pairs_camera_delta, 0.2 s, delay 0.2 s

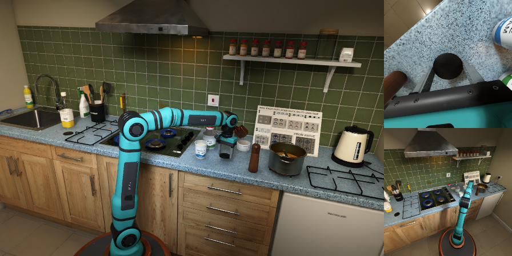R 200 159 1468, -4 93 36, -80 -24 55, 69. Base. Camera 720, 3 -93 -36

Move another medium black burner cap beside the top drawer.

position x=-2 y=+13 z=+5 grip=-10 | base forward=+0 left=+0 turn_left=+0.0
